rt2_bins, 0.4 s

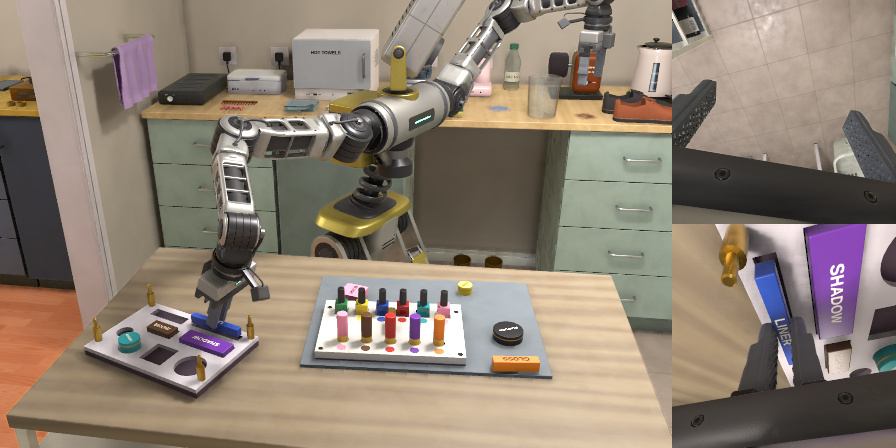R 106 -711 51, -35 -5 -94, 14 -99 0, 13. L 381 398 326, 0 0 -100, 0 100 0, 110. Base. Camera 964 -1427 738, -57 71 -42, 79 61 -2

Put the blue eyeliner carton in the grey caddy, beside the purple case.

0 128 128 122 128 128 128 230 128 128 128 128 128 128 0 128 128 128
